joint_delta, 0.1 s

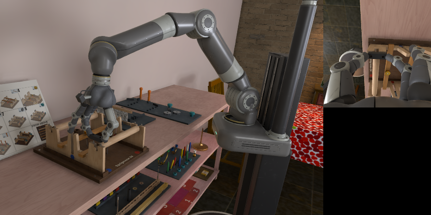R joints -19 35 15 79 -27 74 40, 620 327 167, 4 8 -100, 89 -45 0, 46, tips 0 -36 175, 30 95 176, 0 34 177, -30 95 176. Torso joints 720. Base. Camera 374 1137 543, 4 -95 -30, -99 -6 9

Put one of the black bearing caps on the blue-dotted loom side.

R500502500500501500502485t500529490i500500500m500456482r500500500 B500500500
